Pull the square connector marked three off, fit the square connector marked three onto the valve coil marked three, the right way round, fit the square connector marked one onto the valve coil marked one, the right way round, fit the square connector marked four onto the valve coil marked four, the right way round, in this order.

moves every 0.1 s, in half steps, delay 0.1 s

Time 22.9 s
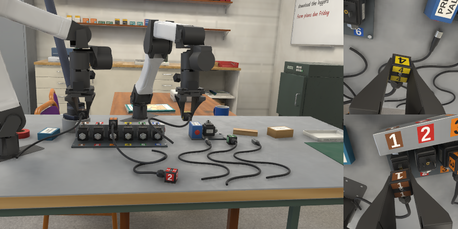C513 R434561498500600499599501511027 L518559499501600497599500512027

R498502501
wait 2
R500506497
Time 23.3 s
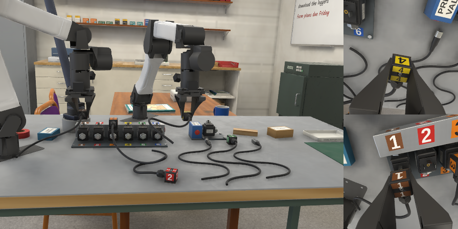C513 R434561498500600499599501511027 L518559499501600497599500512027

R500512497498502501500
R499514496
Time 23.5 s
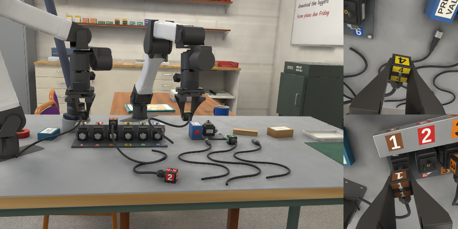C513 R434562498500600498599501511027 L518559499501600497599500512027

R499512496
hold
